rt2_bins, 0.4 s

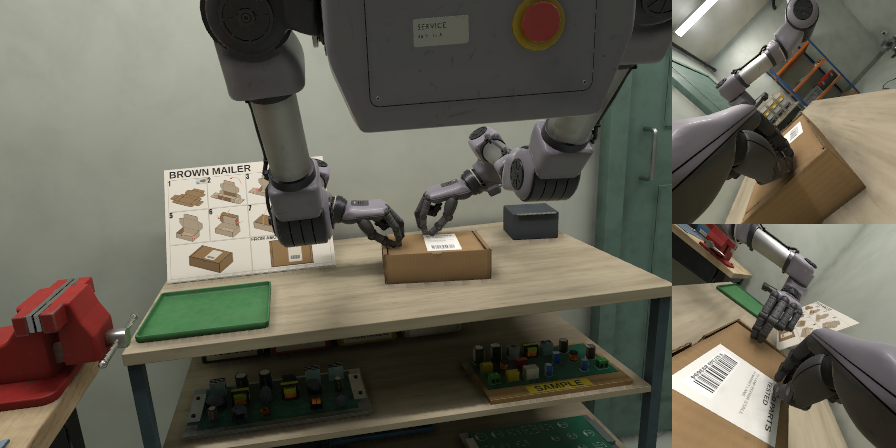R 590 -67 937, 8 34 -94, 7 94 34, 2, tips 16 40 124, 21 57 125, 5 56 125, -11 40 66, -27 38 60. L 528 27 931, 9 -53 -84, 13 84 -52, 0, tips 15 -45 122, 21 -57 126, 5 -56 125, -11 -40 67, -27 -38 60. Base. Camera -563 137 1268, 97 2 -25, 0 -100 -8

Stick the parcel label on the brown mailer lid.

0 104 131 125 128 128 128 241 127 127 129 128 128 128 128 128 128 128 128 128 128 128 128 128 128 128 128 128 128 229 128 133 129 128 128 128 128 128 128 128 128 128 128 128 128 128 128 128
